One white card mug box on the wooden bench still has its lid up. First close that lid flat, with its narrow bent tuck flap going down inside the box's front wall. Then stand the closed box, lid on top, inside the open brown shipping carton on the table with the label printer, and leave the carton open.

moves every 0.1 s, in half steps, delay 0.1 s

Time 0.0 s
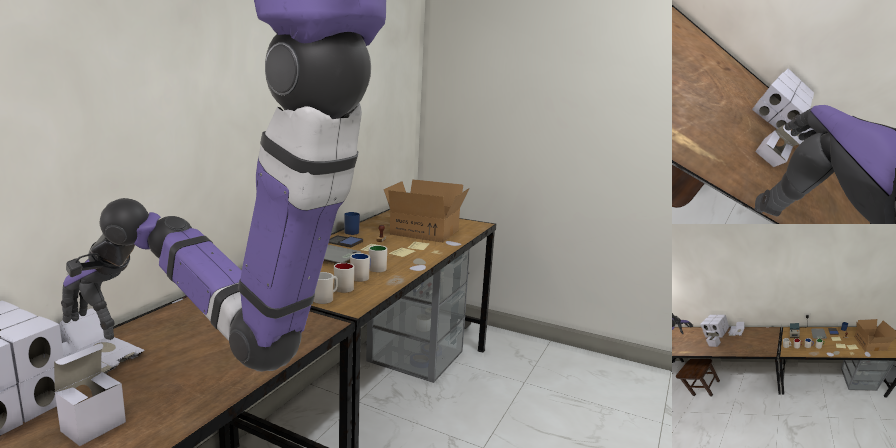C516 R391613477500600500416500554093t515490622i521603619m504605623r487605619l472601598e478590424

hold
R490502511499498504500
R473504527499498513500
R456506547501496520500
R447508562502498524500
R444506575506500527500
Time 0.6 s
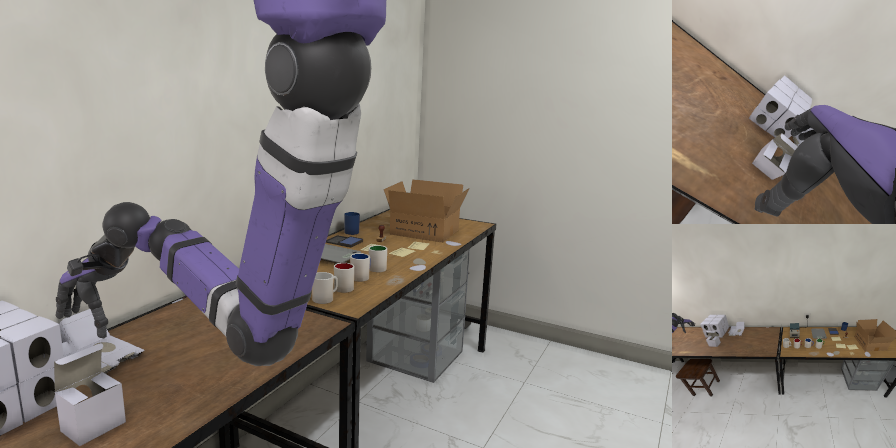C516 R384614483491600499415492552093t515490622i521603619m504605623r487605619l472602598e476590427

R443506579511502528500
R449508582515506527500
R453506587518510525500
R460506585521512522500
R464506584524514517500
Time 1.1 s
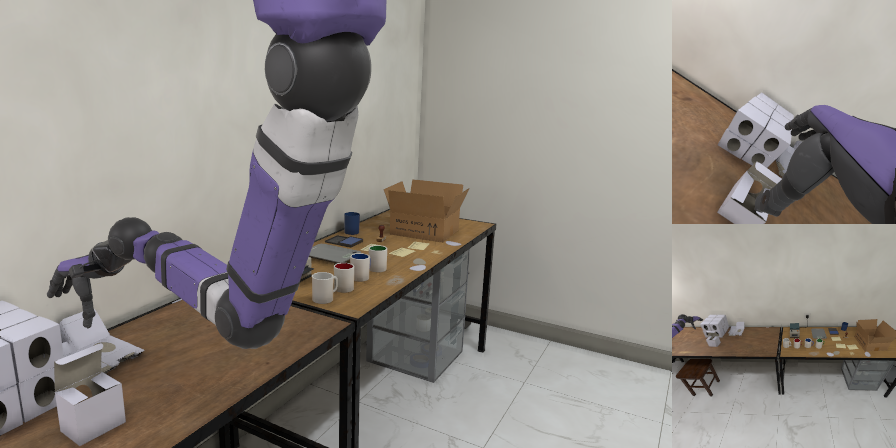C516 R370616504469595510422469554093t515490622i521603619m504605623r487605619l472602598e471587433

R474506574524514513500
R481504558520512508500
R490504535515508505500
hold
hold
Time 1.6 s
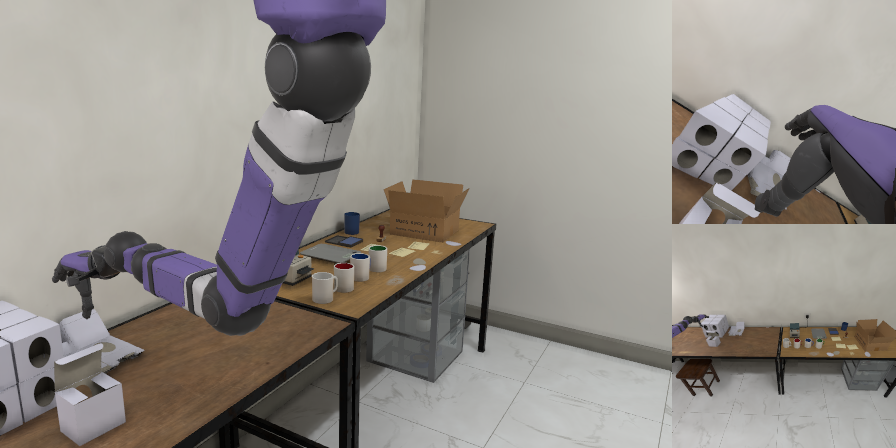C516 R364617519463589528430454554093t515490622i521603619m504605623r487605619l472602598e466583437

hold
hold
R500504500
R500514500e500514500
R500528500e500530500
R500542500e500542500
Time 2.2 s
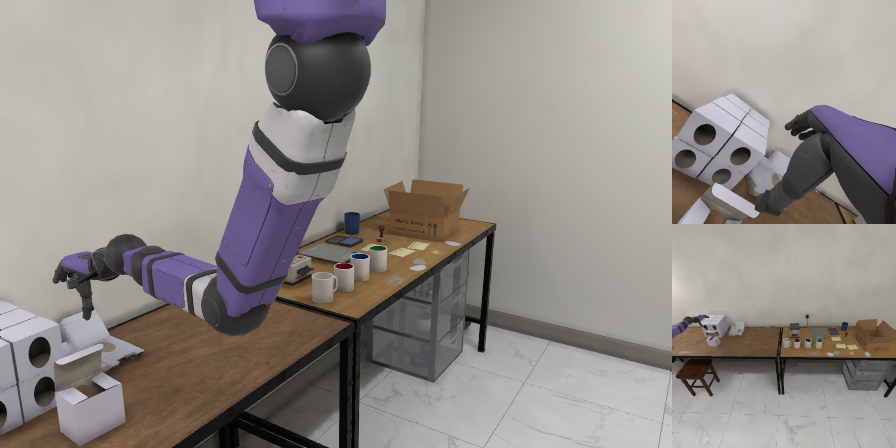C516 R364618519463589528430454554093t515490622i521603619m504605623r487605619l472602598e466584437

R500550500e500544500
R500554500e500544500
R500550500e500544500
R500544500e500544500
R500542500e500544500
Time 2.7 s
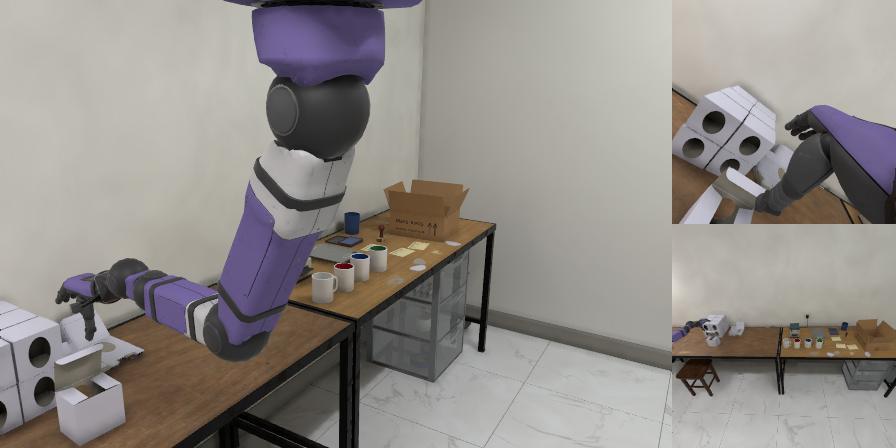C516 R364630519463589528430454554093t515490622i521603619m504605623r487605619l472602598e466595437

R500542500e500544500
R500544500e500544500
R500544500e500544500
R500544500e500544500
R500544500e500544500
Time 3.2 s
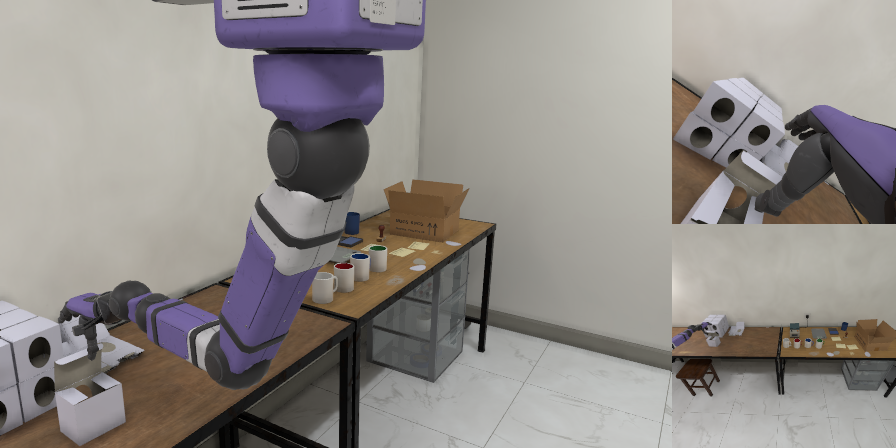C516 R364641519463589528430454554093t515490622i521603619m504605623r487605619l472602598e466606437

R500542500e500544500
R500538500e500544500
R500526500e500540500
hold
hold
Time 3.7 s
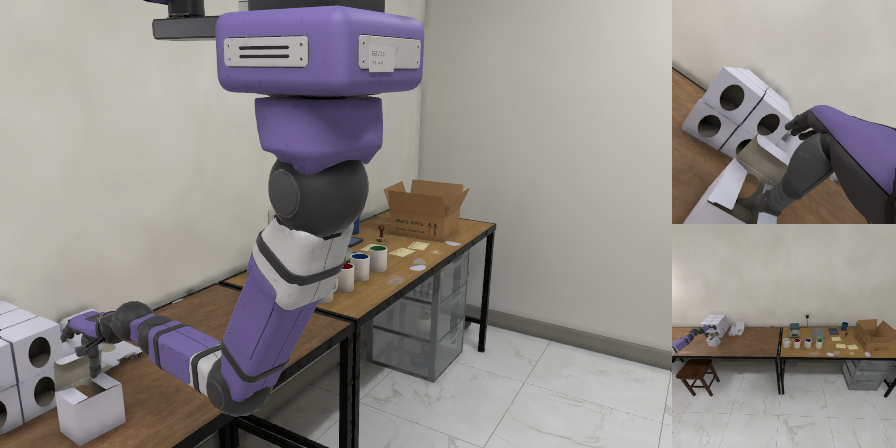C516 R364651519463589528430454554093t515490622i521603619m504605623r487605619l472602598e466617437

hold
hold
hold
R504526499
R511550495
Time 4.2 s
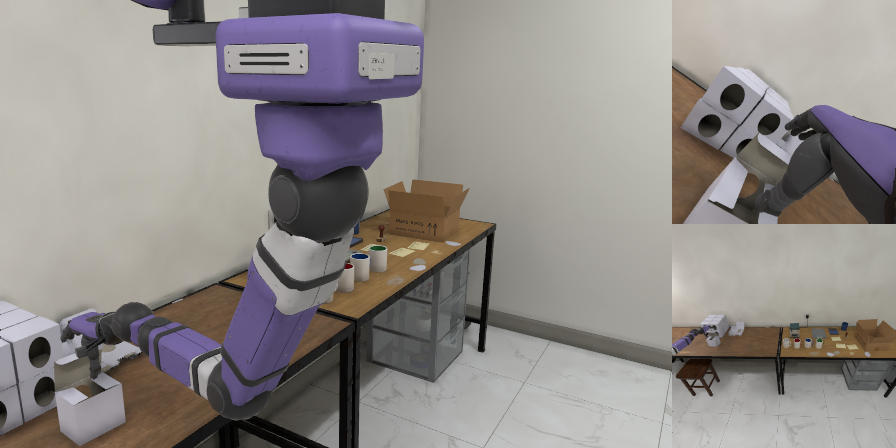C516 R364651519463589528430454554093t515490622i521603619m504605623r487605619l472602598e466618437

R527558483
R537546473
R545542465
R545540463
R540544468
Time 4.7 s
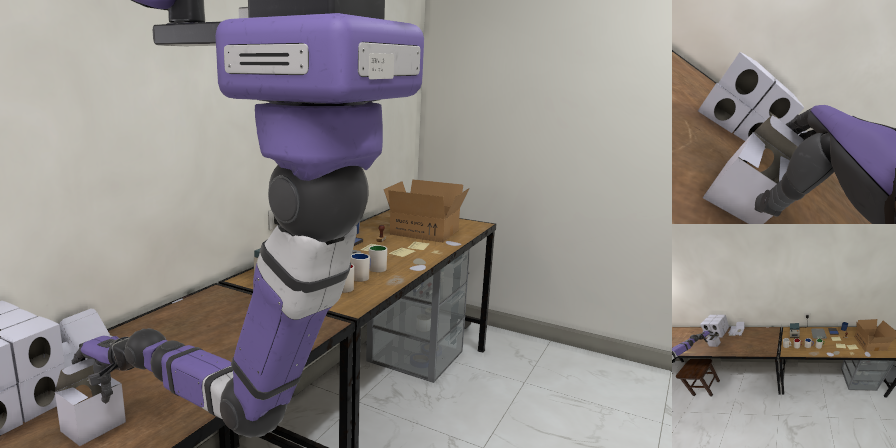C516 R372664513463589528430454554093t515490622i521604619m504605623r487605619l472602598e471622432

R529546475
R519544485
R512540491
R505536497
R501530498
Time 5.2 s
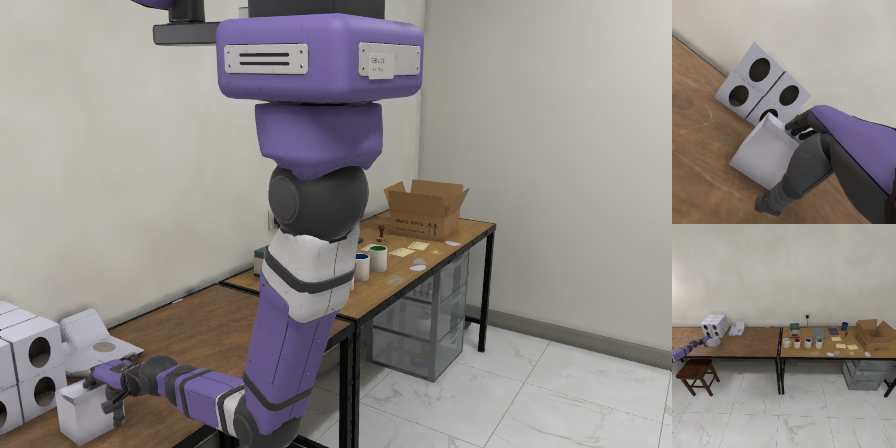C516 R379674509463589528430454554093t515490622i521604619m504605623r487605619l472602598e477625426

R500516500
hold
R500504498498500499500
R500504498m500498501
hold
R500500500m500497501
R493484506497500497500
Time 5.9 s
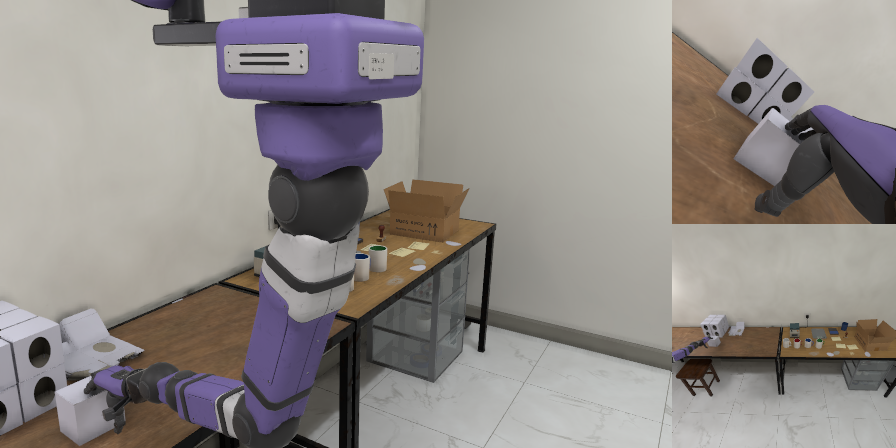C516 R379677509463588528430453554093t515490622i521604619m504607623r487605619l472602598e477624426

R483468514496500493500m500496501
R466464529488500484500
R458470539480500476500m500501500
R451474546477500471500
R453478544477500471500
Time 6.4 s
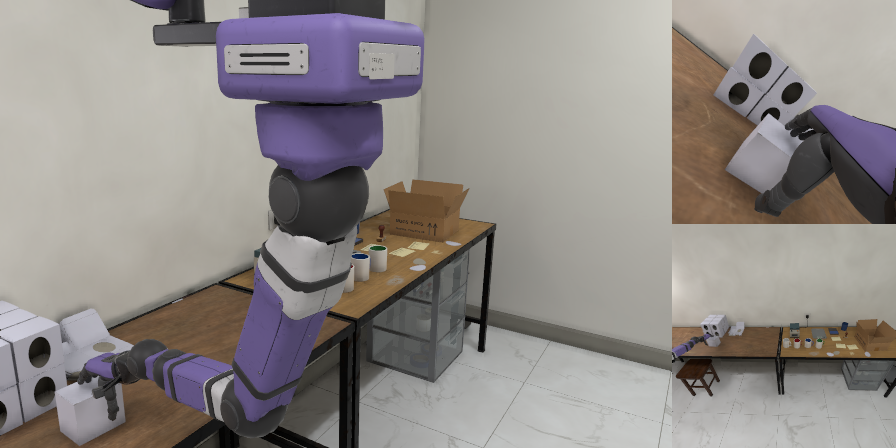C516 R373671513472594521426465557093t515490622i521604619m504603624r487605619l472602598e470621433

R456482539479500472500
R463484533482500475500
R478490520489500486500
hold
R503504497500500498500
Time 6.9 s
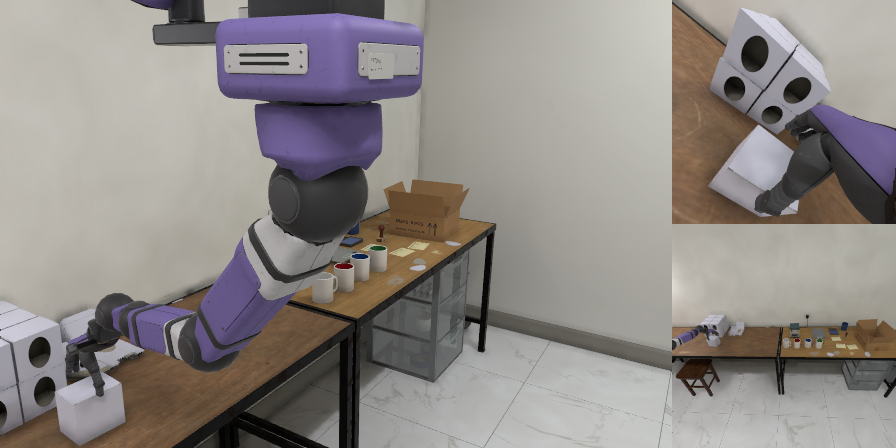C516 R364667522493600506421491561093t515490622i521604619m504605623r487605619l472602598e452605450

hold
hold
hold
hold
R498518500
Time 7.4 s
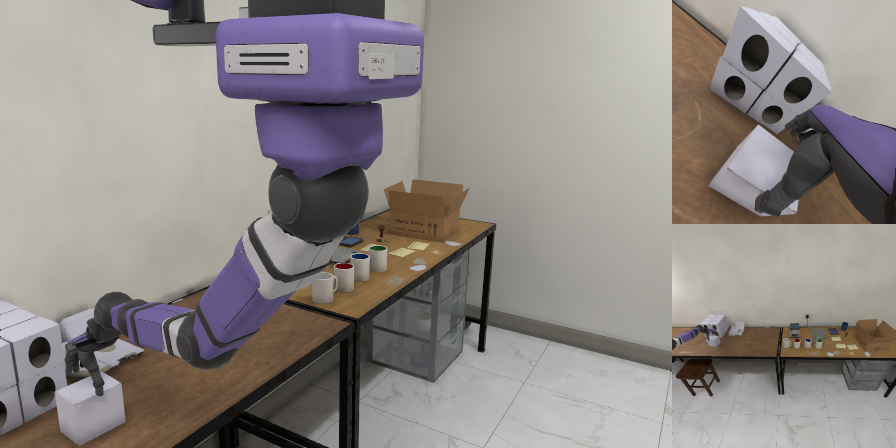C516 R364668521494600505421492561093t515490622i521604619m504605623r487605619l472602598e452605450

R498536500t500505500i500496501m500496499r500496500l500497502
R498546500m500495499r500495500
R498538500t500505500m500496500l500497502
R500524500t500505500m500494500r500496500l500497502
Rt500505500m500494500r500495500l500496502
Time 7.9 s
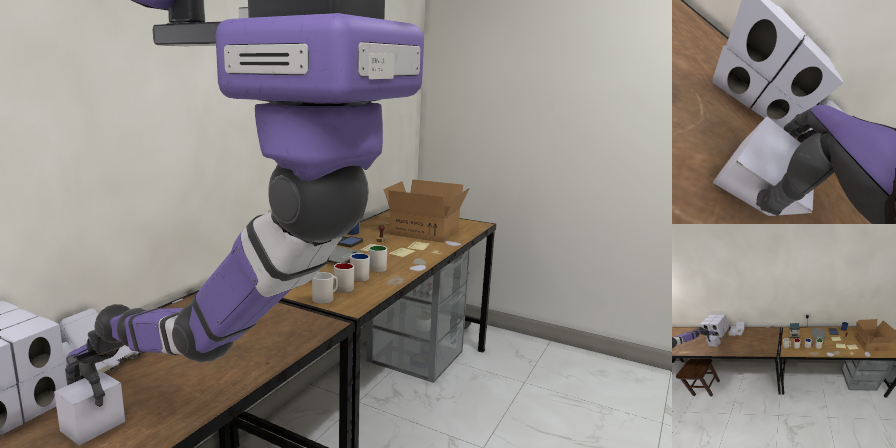C516 R364675522494600505421492561091t515495622i521600620m504601623r488601620l472599600e449602451

R500502500t500505500i500498501
Rt499500500i500499500m500495500r500496500l501496502
Rt500499500i500503499m500494500r500496500l501496502
Rr500496500
Rt500504500i500502499m500500501r500499500l500501500
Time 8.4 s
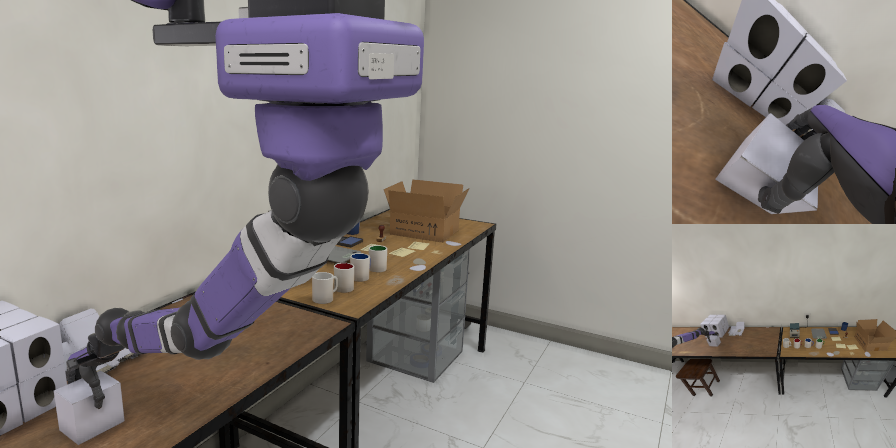C516 R363676522493600505421492561084t515497622i521600620m504593623r488595620l472593603e449601452

Rt500510501i500498501m500500501
R500496500t500515501i500495502m500498500r500499500
R500472500t500515501i500494502m500495500
R500444500t499513500r500496500
R501420496503498503500t499513500i500494502m500494500l500499500
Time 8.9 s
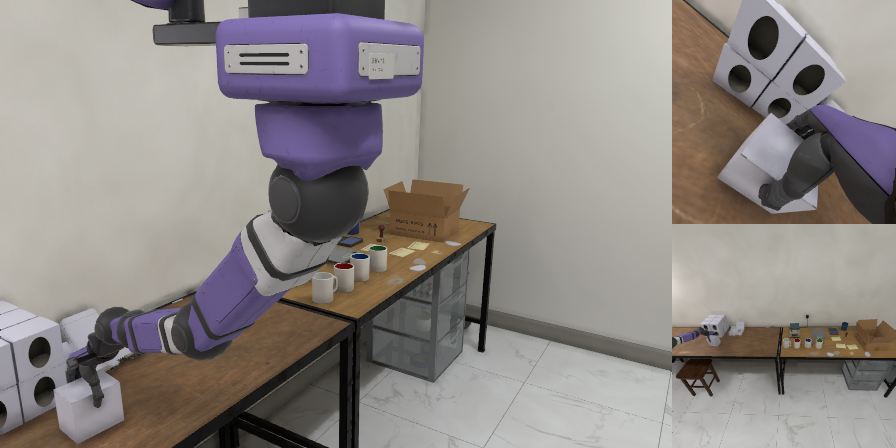C516 R364675521494600505421492561082t516500622i521601620m504593623r487594619l472594602e450602451

R502406491504496507500i500495501r500496501
R505398486507494511500
R505392485509494514500t499514500i500496501
R506392482510492516500
R506392480510490516500r501498500
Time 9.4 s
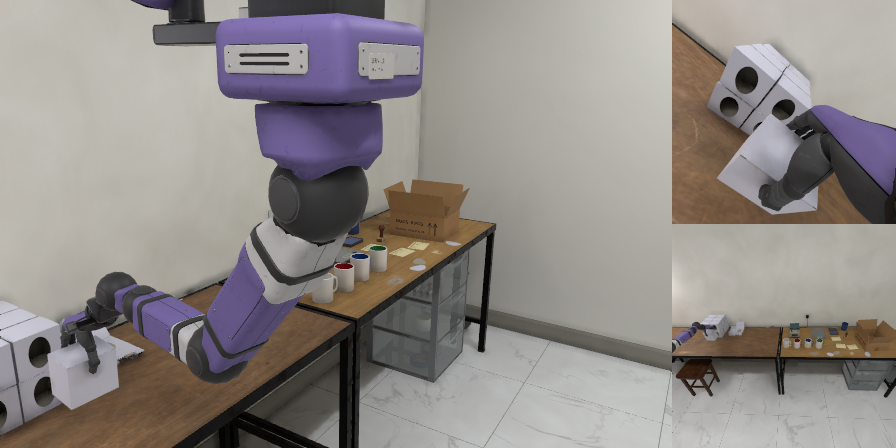C516 R364651519486599510420483558081t515500622i521599620m504592623r487593620l472593603e457610446

R504392481510490518500
R500392475511490520500
R501398471513490520500
R499404469512490518500
R496424474509492514500
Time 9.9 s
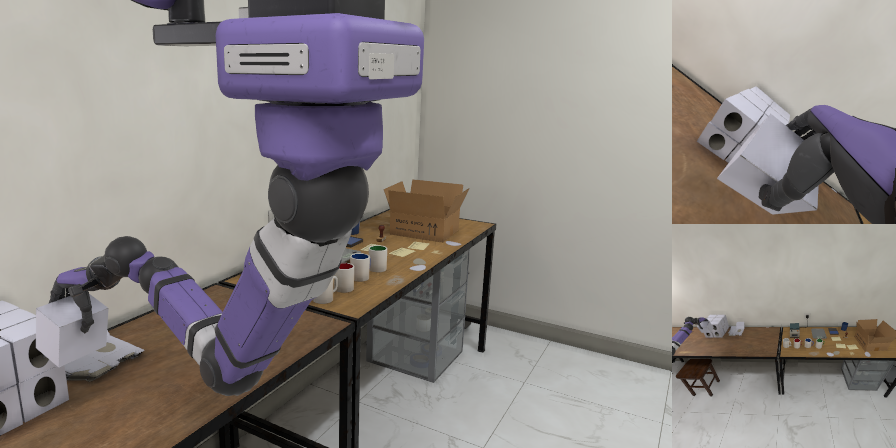C516 R364623513469593518420464548081t515500622i521599620m504592623r488593620l472593602e462613444

R496444482507494513500
R498472490
R499490496
R500500500500498500500
R500500500
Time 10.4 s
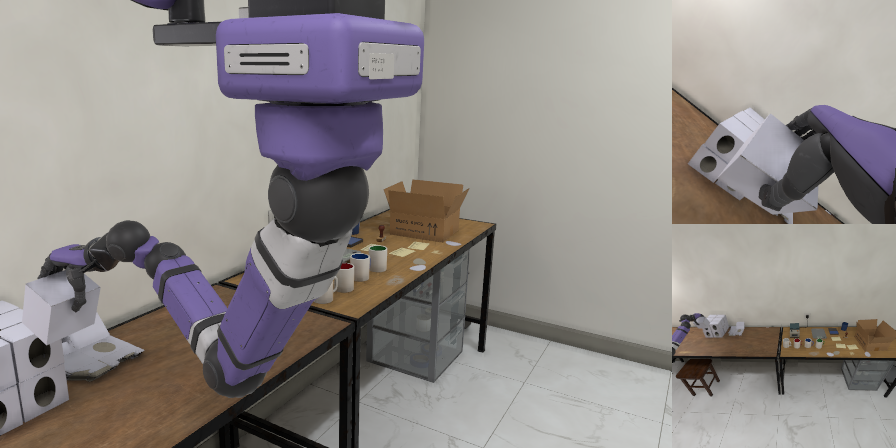C516 R363611509461589522421455542081t515500622i521599620m504592623r488593620l472593602e463614444

hold
hold
B500497500
B500493500
B500487500
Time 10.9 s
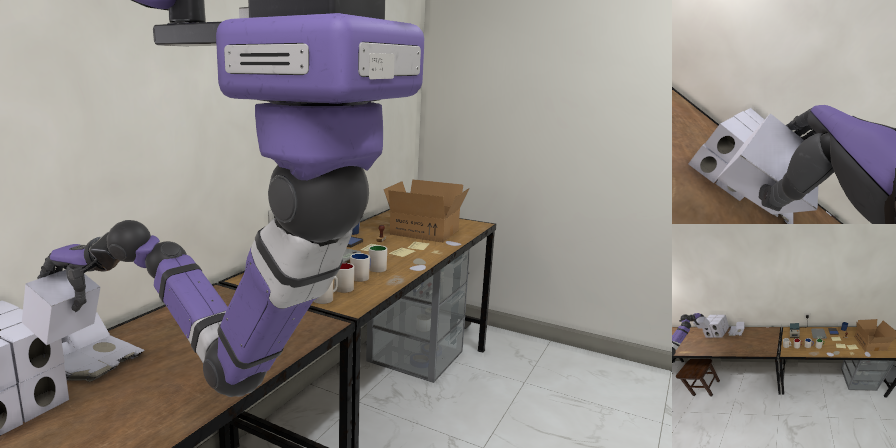C516 R364611510460589521421455542081t515500622i521599620m504592623r488593620l472593602e463613445

B500482500
B500476500
B500470500
B500465500
B500461500
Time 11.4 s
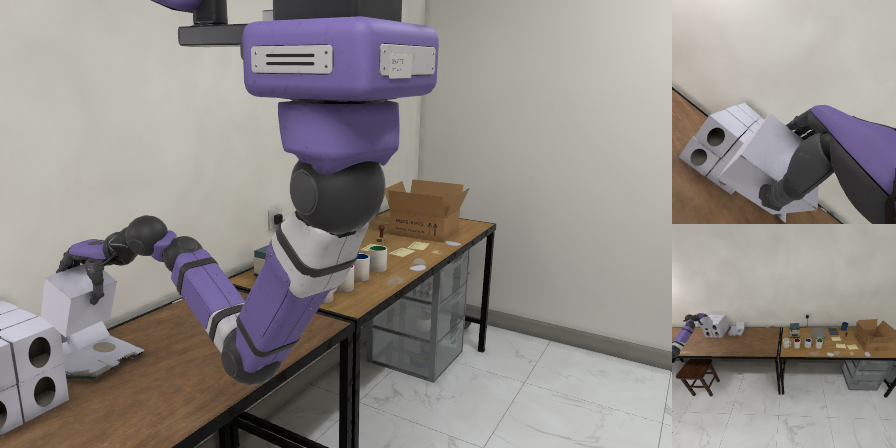C516 R370611519460589521421455542081t515500622i521599620m504592623r488593620l472593602e468613453

B500456500
B500451500
B500447500
B500443500
Rt498514500i499497501m501496500r500497500 B500439500
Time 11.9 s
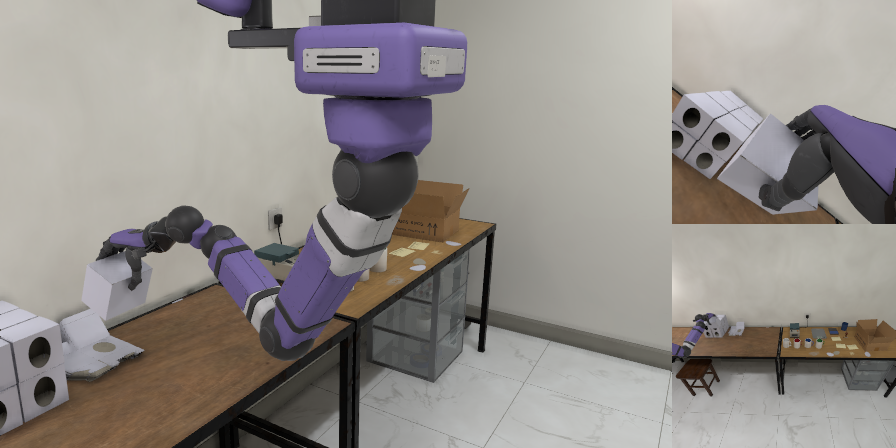C516 R383611540460589521421455542081t515500622i521599620m504592623r488593620l472593602e481613473

B500436500
B500433500
B500430500
B500427500
B500425500
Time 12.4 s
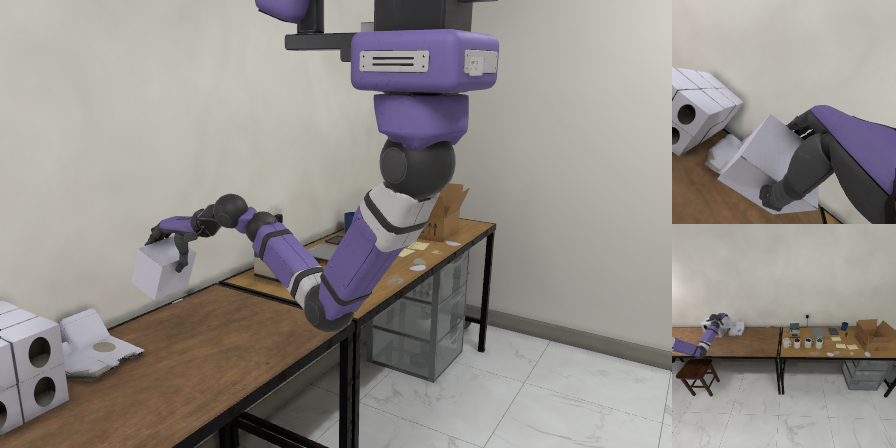C516 R401611568460589521421455542081t514500622i521599620m504592623r488593619l472593602e499613500

B500423500
B500422500
B500421500
B500420501
B500420501
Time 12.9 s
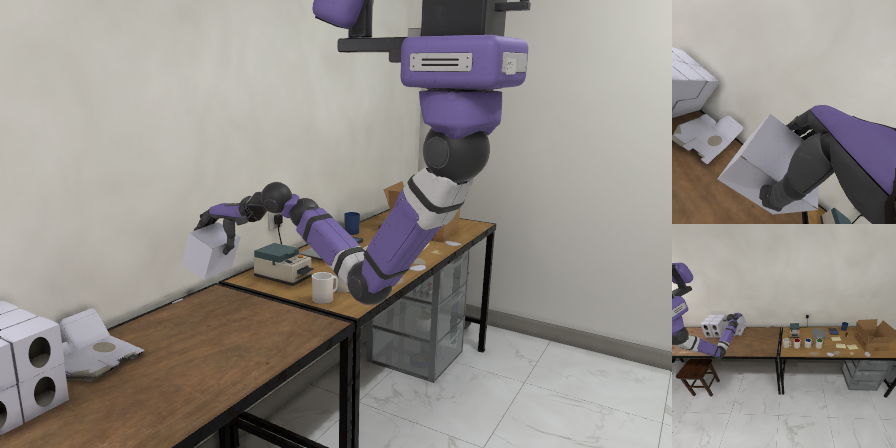C516 R423611601460589521421455542081t514500622i521599620m504592623r488593619l472593602e520613533

Rt500514500i500498500r500496501 B500420500
B500421500
B500422500
B500423500
Rr500497500 B500425500
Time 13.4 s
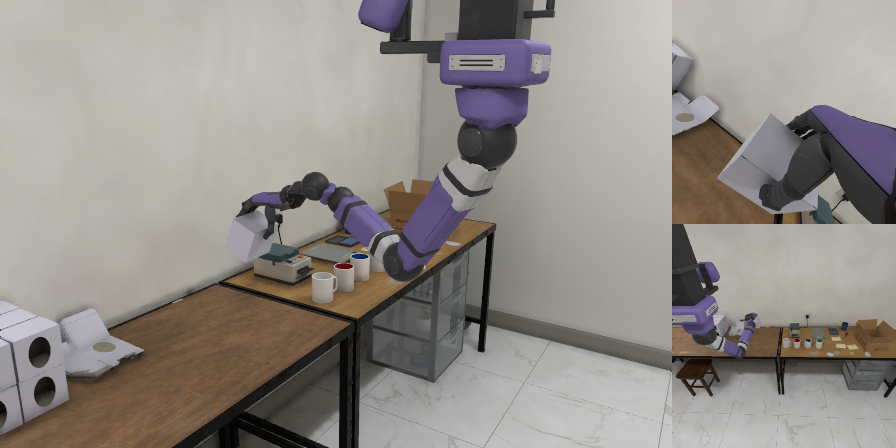C516 R445611635460589521421455542081t515500622i521600620m504592623r487593620l472593602e542613567

B500427500
B499430500
B499433500
B500436500
B501439500
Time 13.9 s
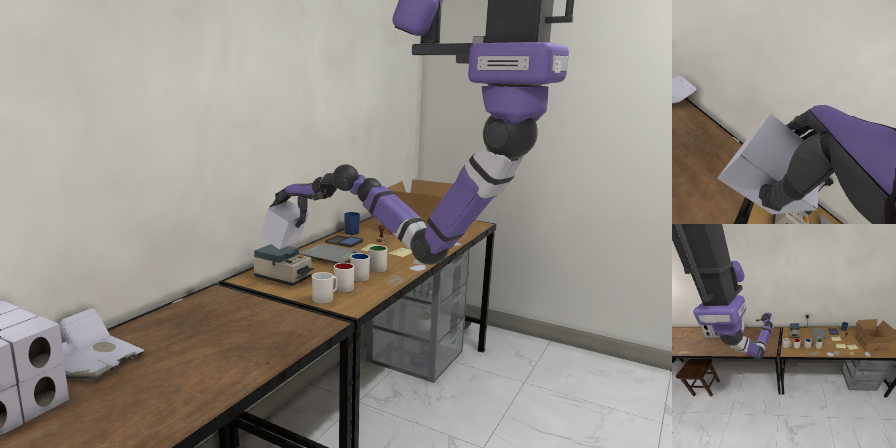C516 R465611665460589521421455542081t515500622i521600620m504592623r487593619l472593602e562613598

B500442500
B500446500
B500451500
B500456500
B499461500
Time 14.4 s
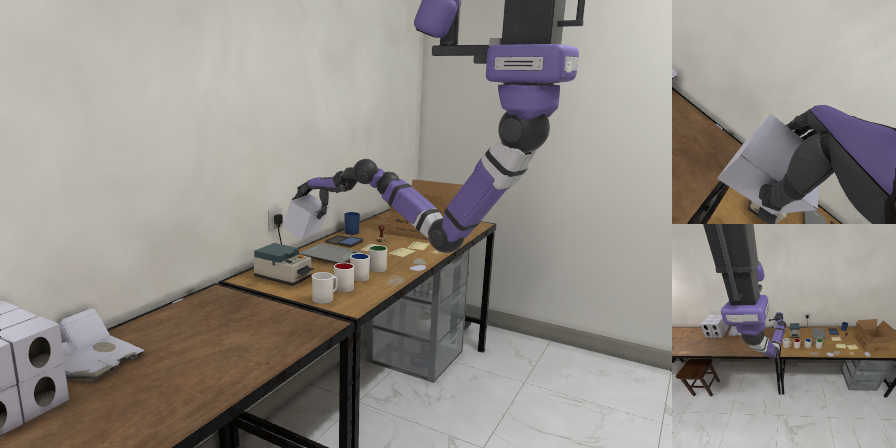C516 R479610689460589521421455542081t515500622i521600620m504592623r487593619l472593602e578613623

B500465500
B500470500
B500476500
B500482500
B500487500
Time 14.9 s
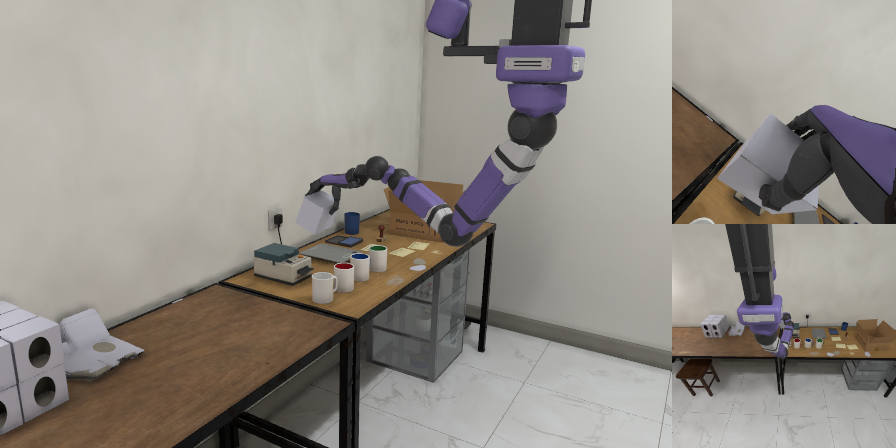C516 R488611702460589521421455542081t515500622i521600620m504592623r487593619l472593602e587613637

B500492500
B500496500
B500496500
Rt498514500m500495499r501496501 B500492500
B500486500
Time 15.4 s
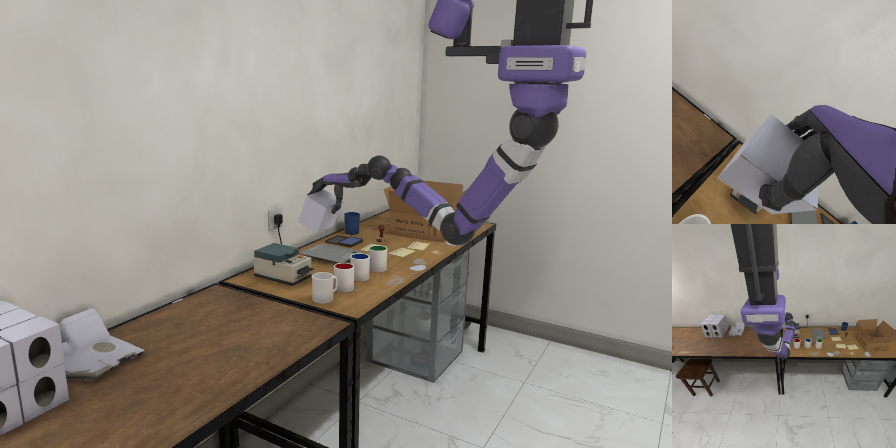C516 R490611705460589521421455542081t515500622i521600620m504592623r487593619l472593602e589613640

B500480500
B500475500
Rt499514500i501498501r500497500 B500470500
B500465500
B500460500
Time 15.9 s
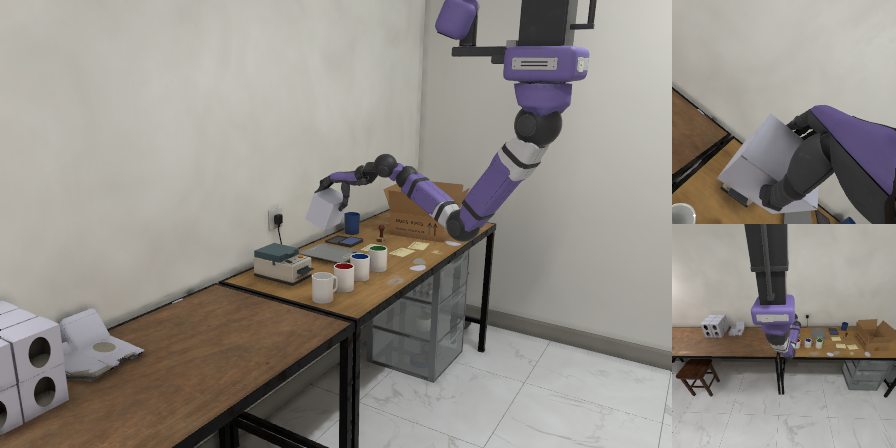C516 R496611715460589521421455542081t515500622i521600620m504592623r488593620l472593602e595613649

B500455500
B500451500
B500447499
B500443499
B500439500
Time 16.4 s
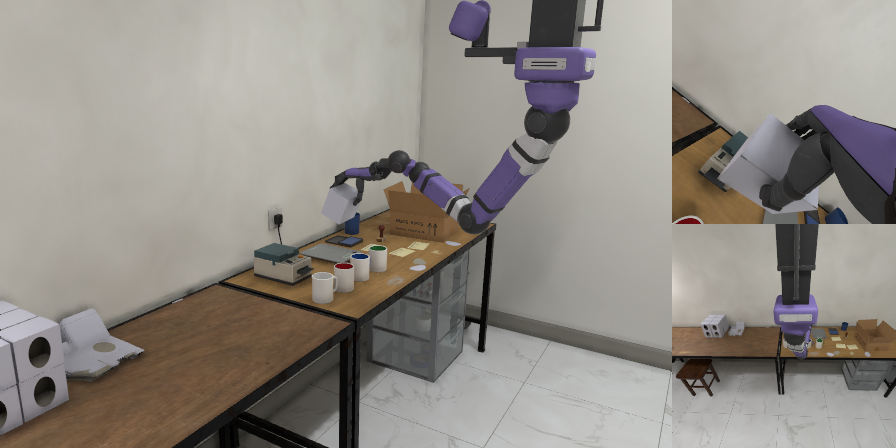C516 R510611736460589521421455542081t515500622i522600620m504592622r488593619l472593602e607613669

B500436500
B500433500
B500431499
B500428500
B500426500
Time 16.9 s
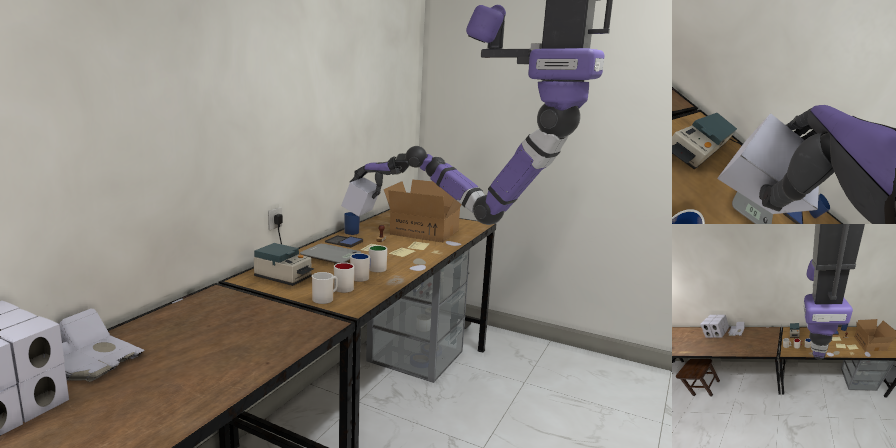C516 R528611764460589521421455542081t515500622i522600620m504592622r488593619l472593602e625613696

B500423500
Rt500514500i499498500r500496501 B500422499
B500421499
B500421499
B500420500
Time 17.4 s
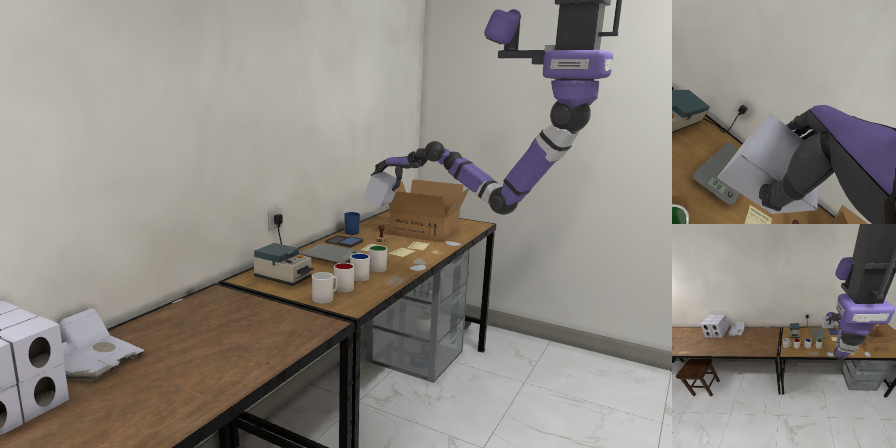C516 R550611797460589521421455542081t515500622i521600620m504592622r487593620l472593602e647613729

B500420500
Rt499514500r501497500 B500420500
B500421499
B500422499
B501424500
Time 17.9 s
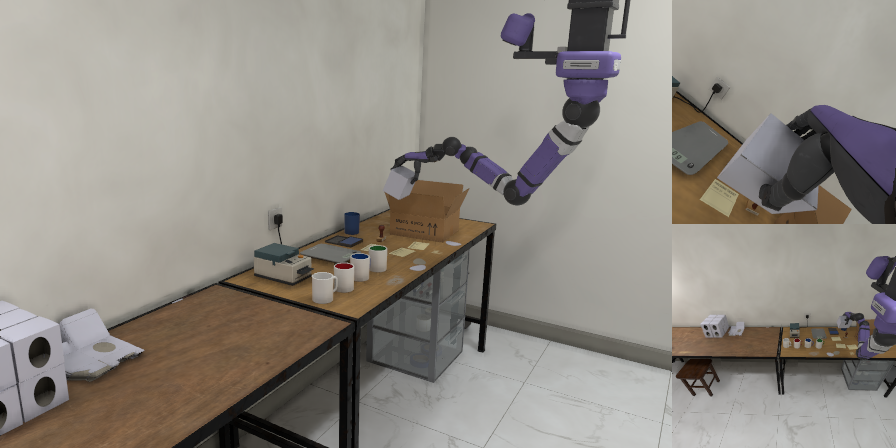C516 R572611832461589521421455542081t515500622i521600620m504592622r488593620l472593602e669613763

B501426500
B500428500
B500430499
B500433500
B500436500
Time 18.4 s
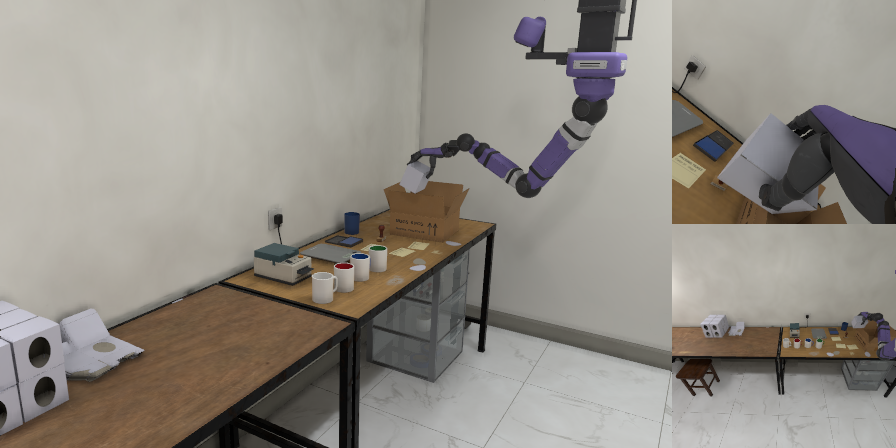C516 R592611863461589522421455542081t515500622i521600620m504592622r488593620l472593602e689613795

B500440500
B501443499
B501447499
Rt498514500i501498500m500495500r500496501 B500451500
B500456500
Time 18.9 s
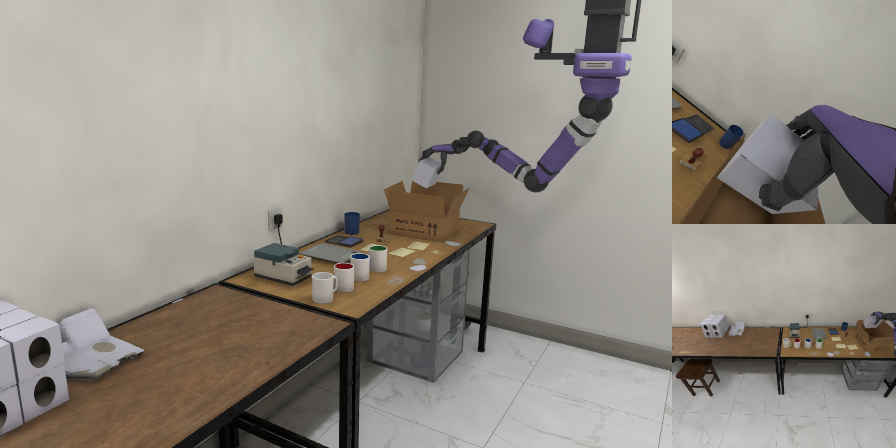C516 R608611888461589522421455542081t515500622i521600620m504592622r488593620l472593602e706613821

B500461500
B500466500
Rr501497500 B500471500
B501475500
B500480500
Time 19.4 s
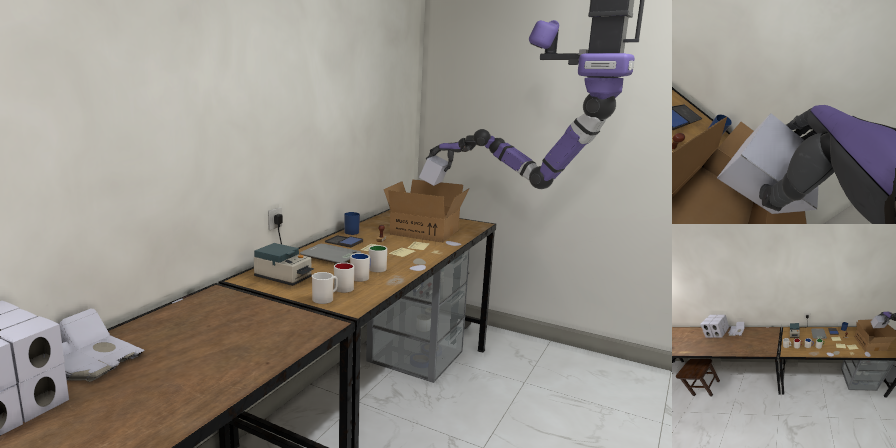C516 R618611903461589522421455542081t515500622i521600620m504592623r488594620l472593602e716613837

B500486500
B500492500
hold
hold
hold
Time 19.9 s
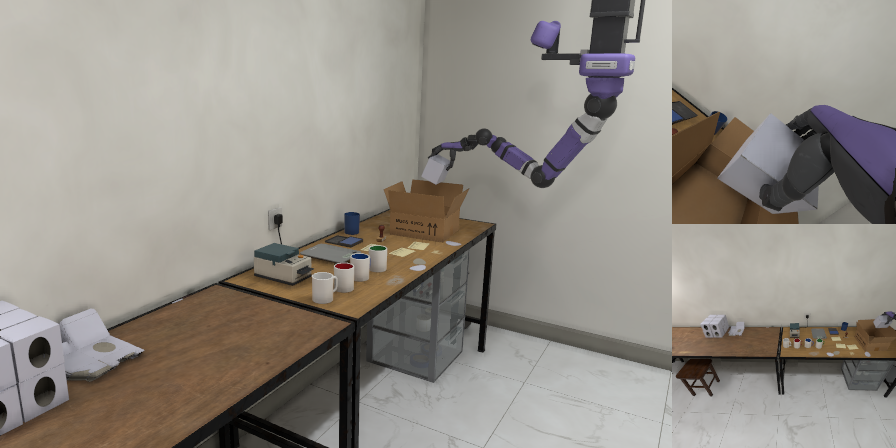C516 R621611908461589522421455542081t515500622i522600620m504593623r488594620l472593602e720613842

hold
hold
R493526504497500495500r500496501
R483554508491500488500
R474580510485500481500
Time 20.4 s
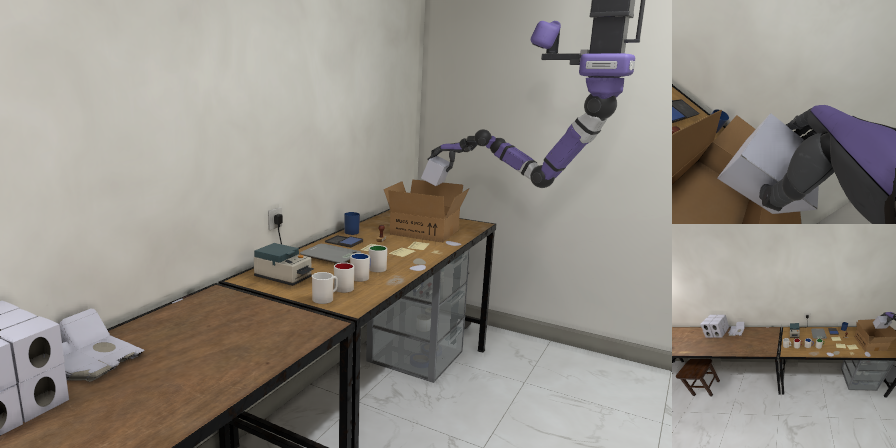C516 R620614908463591520420458543081t515500622i522600620m504593623r488594620l472593602e720613842

R470594513482500477500
R470604511482498475500r500497500
R476606510484498477500
R481608508488500482500
R489610505491500488500
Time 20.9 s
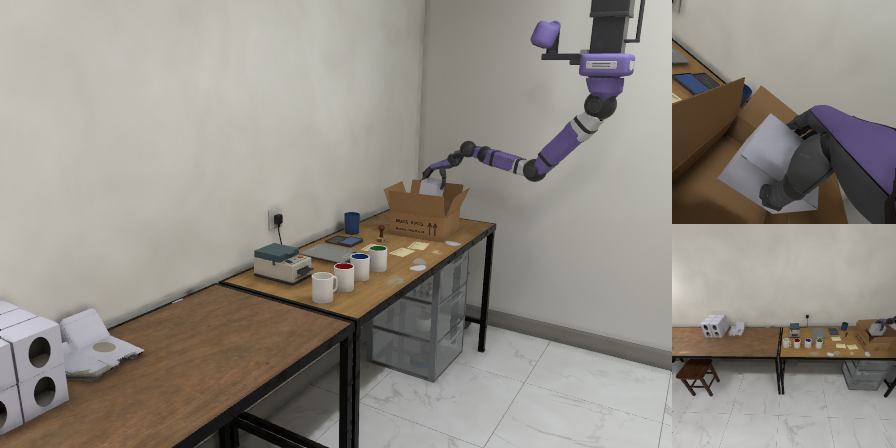C516 R614639910481598506414481547081t515500622i522600620m504593623r487594620l472593602e712607846

R494610501494500491500
R497608503496500493500t499513500r500496501
R498598500496500493500
R498582500496500493500
R498558500
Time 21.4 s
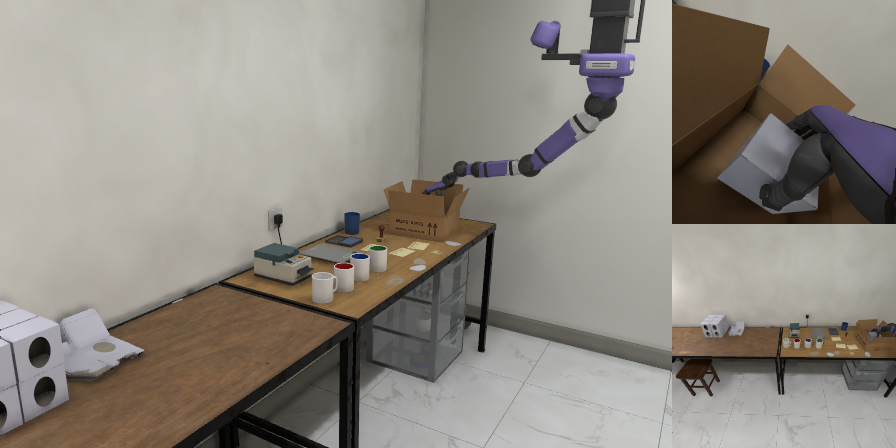C516 R613666910490599500412491547081t515500622i522600620m504593623r487594620l472593602e707603849

R500540500i499498500r501497500
R500530502
R500528500
R498516500
Rr500496501l500506498
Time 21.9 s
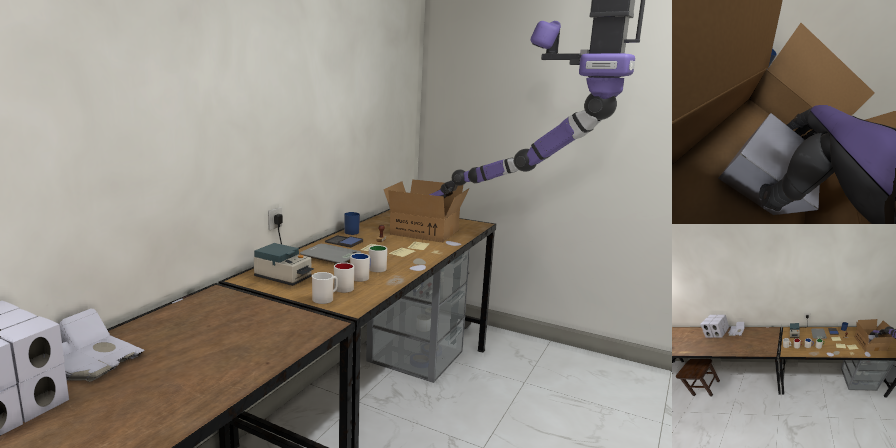C516 R613675911491600500412492547081t515500622i521599620m504592623r488594620l472593602e703597852

hold
hold
Rt499507500m500498500r500498500l500499500
R502504500t501500500i501500500m500501500r500500499l500496502
R504502499t500498500i500502500m500502500r500502500l500497501
Rt500497500i500503499m500503500r500503500l499500500
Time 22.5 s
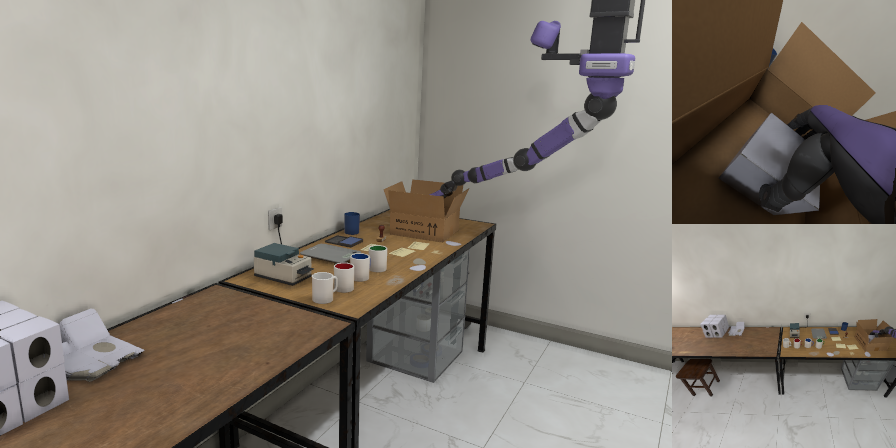C516 R613676911491600500412492547081t515500622i521600620m504593622r488594619l472597601e703597852

R502500500t499496500i500504499m500504500r500504500l500501499
R500494500t499492500i500506498m500507500r500507500l500503499
R498472500i500507497m500510500r500508500l500503498
R498450500t500495500i500502499l500504498
R499430502i500498501r500503500
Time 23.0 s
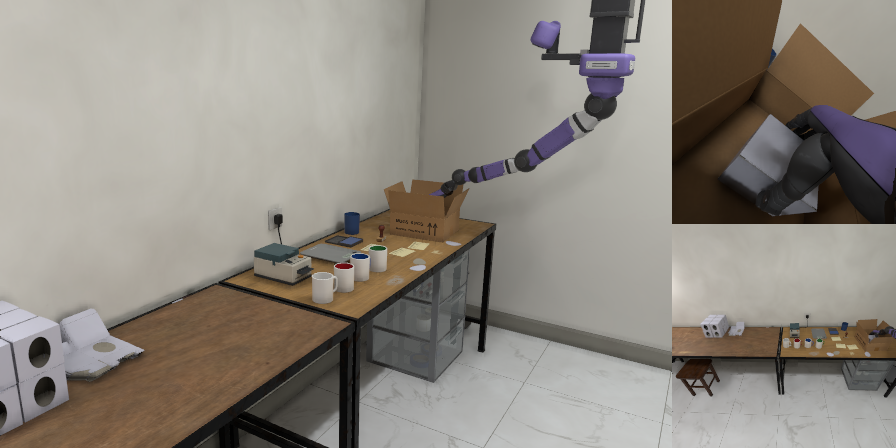C516 R613674911491600500412492547093t515492622i521607618m504601623r488602620l472598600e704599851

R500420500i500496502l500502499
R502406500i500497501
R503398497
R506396499503500503500
R507404496507500511500
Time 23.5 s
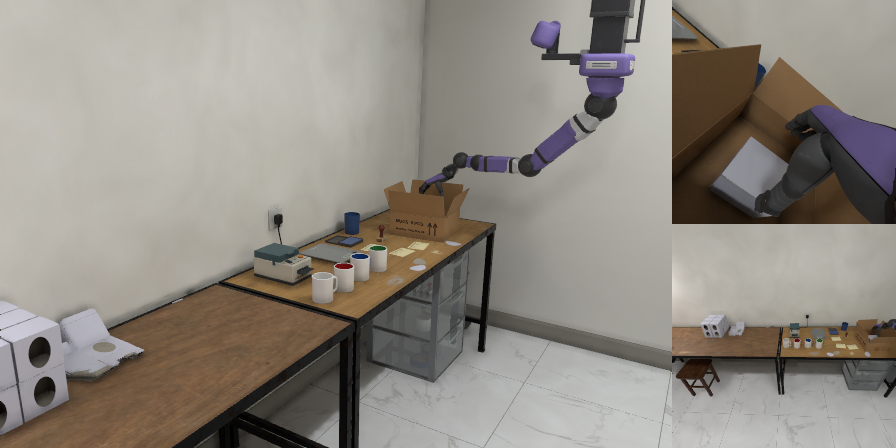C516 R613652910490600500412492547093t515490622i521604619m504605622r487606620l472601599e708603849

R513414493513500520500
R516418490519502526500i500499500
R520418487521502530500
R518420488521500530500
R514434491518500525500
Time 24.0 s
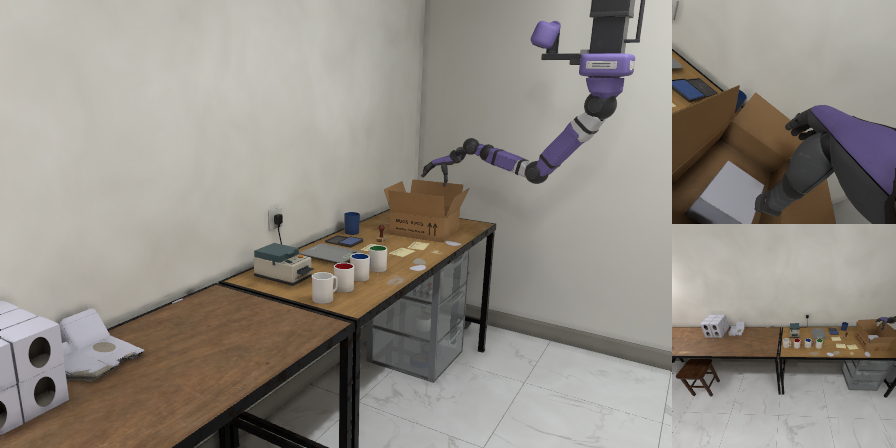C516 R616629909473596513416470546093t515490622i521603619m504605622r487606620l472601599e715610844

R509450494513500520500
R505474497507500513500
hold
R500500500
hold
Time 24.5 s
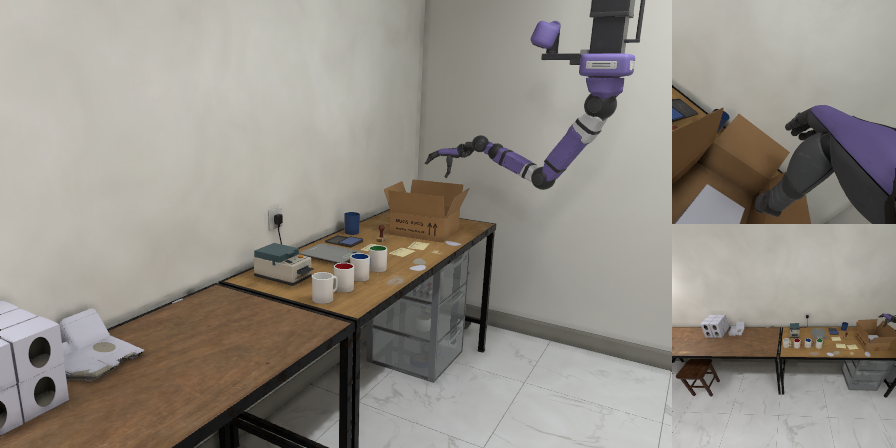C516 R618618908460589522422454542093t515490622i521603619m504605622r487606620l472601599e720615840

hold
hold
hold
hold
hold
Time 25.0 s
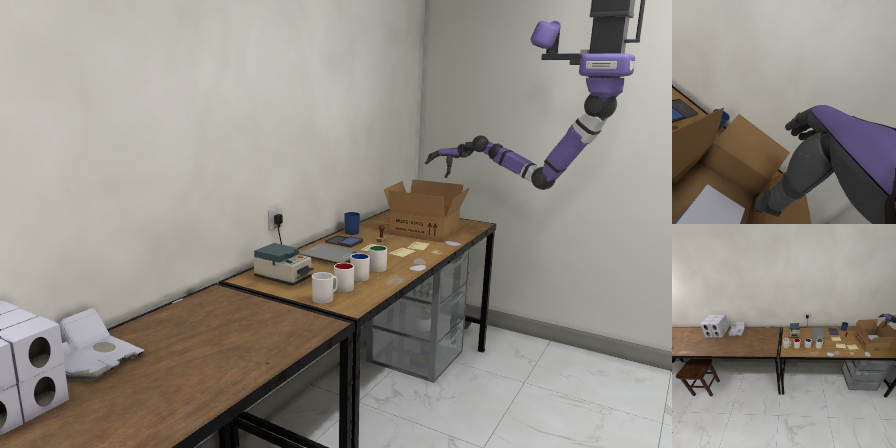C516 R618618908460589522422454542093t515490622i521603619m504605622r487606620l472601599e720615840

hold
hold
